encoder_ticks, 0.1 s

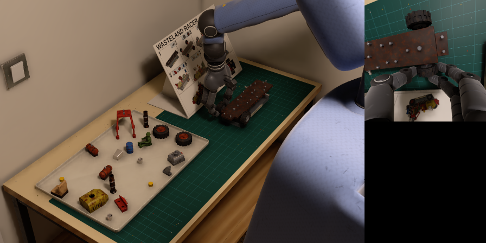R joints 101 40 -126 83 -67 3 41, 860 -437 58, 3 -17 -98, -4 98 -17, 34, tips 0 -30 176, 15 35 178, -15 19 175. Torso joints 790. Base. Camera -299 648 1151, 63 -50 -59, -62 -78 -1
3194,2501,609,2997,1286,2077,2510,34,0,-30,176,15,35,178,-15,19,175,790,0,0,2048

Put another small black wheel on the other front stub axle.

3193,2502,609,2998,1286,2076,2511,33,0,-31,176,15,36,178,-15,20,175,790,0,0,2048
